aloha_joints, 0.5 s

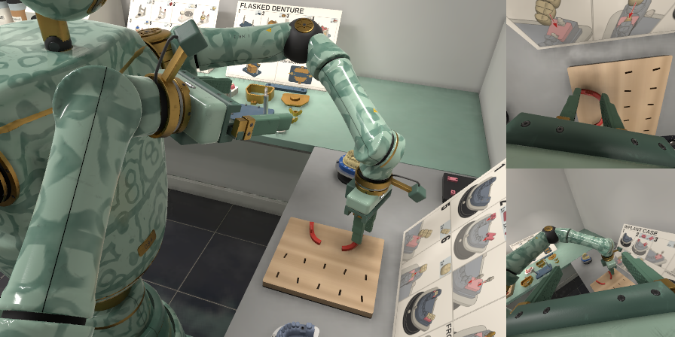R joints 84 38 -44 141 -132 74 24, 370 -2 1287, 43 85 -29, 88 -47 -7, 110. L joints 105 31 -121 83 122 -75 49, 542 207 922, 1 0 -100, -33 -94 0, 36. Torso joints 346. Base. Camera 548 -469 1533, -29 76 -58, 94 35 0
[1.826, 0.541, -2.115, 1.445, 2.130, -1.314, 0.854, 0.33, 1.462, 0.663, -0.773, 2.453, -2.310, 1.294, 0.412, 1.00, 0.346, 0.000, 0.000, 0.000]

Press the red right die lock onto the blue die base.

[1.807, 0.553, -2.112, 1.447, 2.111, -1.298, 0.831, 0.27, 1.461, 0.663, -0.773, 2.453, -2.311, 1.293, 0.411, 1.00, 0.346, 0.000, 0.000, 0.000]
